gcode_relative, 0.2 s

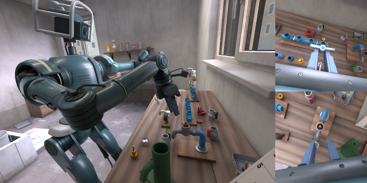R 539 -38 985, 28 10 -96, 54 -84 6, 30. L 476 265 1063, 71 3 -71, 4 -100 0, 16. Base. Camera 579 -536 1222, -35 89 -28, 94 34 -9

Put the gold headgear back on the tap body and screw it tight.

T1 G91 G1 X-26.9 Y-13.4 Z-0.8 A-2.6 B1.9 C7.1 S29.6
T2 G91 G1 X0.0 Y0.0 Z0.0 A0.0 B0.0 C0.0 S0.0
